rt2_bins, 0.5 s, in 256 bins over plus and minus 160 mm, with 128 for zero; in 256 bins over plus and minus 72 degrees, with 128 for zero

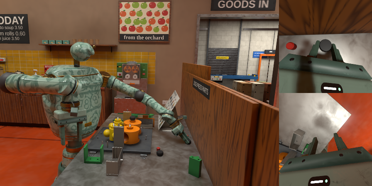R 521 -405 1100, 0 -1 -100, -25 -97 1, 54. L 706 364 882, 64 18 -74, 25 -97 -2, 38. Base. Camera 1160 -867 1418, -56 81 -17, 82 57 2

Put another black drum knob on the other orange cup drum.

0 128 128 128 128 128 128 129 119 119 174 128 128 114 189 128 128 128
